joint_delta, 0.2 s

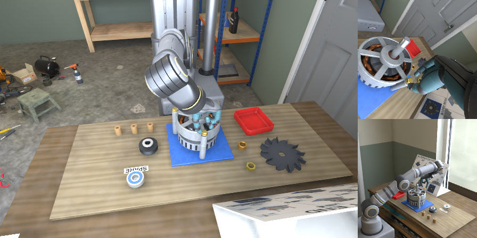R joints 14 51 9 33 28 111 -108, 535 -6 144, 0 0 -100, -30 96 0, 12, tips 13 22 104, 13 57 105, 6 37 60. Torso joints 406. Base. Camera 913 -127 527, -74 10 -67, 14 99 -1

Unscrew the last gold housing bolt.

R527398494615530423587499t500501500i500499500m500500501 B500500500
